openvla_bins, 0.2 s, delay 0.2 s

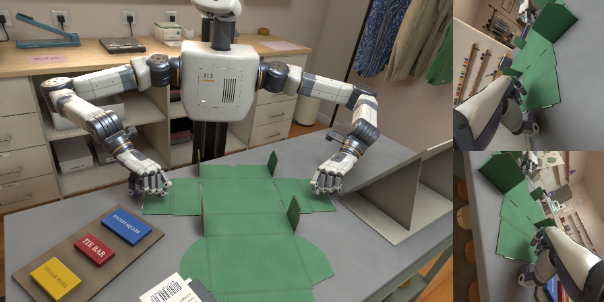R -207 127 796, 3 98 18, 97 2 -25, 28, tips 16 17 106, 16 77 107, 6 44 75, -10 40 67, -22 39 60. L 292 134 875, -11 98 17, 85 0 53, 28, tips 16 -17 106, 16 -76 108, 6 -44 74, -10 -40 66, -22 -39 59. Base. Camera 562, 10 -84 -54

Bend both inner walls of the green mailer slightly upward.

133 128 129 128 128 128 73 128 128 128 128 128 128 128 128 128 128 128 128 128 128 128 124 128 127 128 128 128 73 128 128 128 128 128 128 128 128 128 128 128 128 128 128 128 128 128 128
